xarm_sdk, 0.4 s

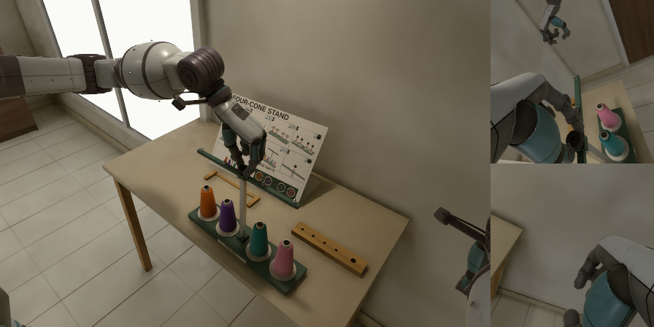R 776 -497 242, -1 -1 -100, 100 0 -1, 20, tips 24 30 133, 25 87 135, 9 54 93. L 577 -8 309, 1 0 -100, -48 88 0, 1, tips 8 -44 153, 37 -75 155, 9 -55 87. Base. Camera 204 -492 789, 49 62 -61, 79 -61 1
right.set_servo_cartesian([775.8, -497.1, 242.3, -179.6, 0.4, 90.2])
right.set_gripper_position(146)
right.move_thumb(23.8, 29.9, 133.0)
right.move_index(25.1, 87.1, 134.9)
right.move_middle(8.5, 54.3, 92.8)
left.set_servo_cartesian([576.7, -8.1, 309.3, -179.9, 0.5, -151.3])
left.set_gripper_position(7)
left.move_thumb(7.8, -43.8, 152.5)
left.move_index(36.9, -74.9, 154.7)
left.move_middle(8.7, -55.4, 87.5)
base.move(0.0, 0.0, 0.0)

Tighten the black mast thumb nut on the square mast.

right.set_servo_cartesian([776.3, -496.9, 242.1, -179.6, 0.4, 90.2])
right.set_gripper_position(148)
right.move_thumb(23.9, 29.3, 132.8)
right.move_index(24.7, 87.1, 134.7)
right.move_middle(8.5, 54.2, 92.1)
left.set_servo_cartesian([577.4, -7.8, 308.7, -180.0, 0.5, -151.3])
left.set_gripper_position(25)
left.move_thumb(3.7, -41.0, 152.6)
left.move_index(40.5, -77.3, 154.2)
left.move_middle(8.7, -55.4, 87.2)
base.move(0.0, 0.1, 0.0)
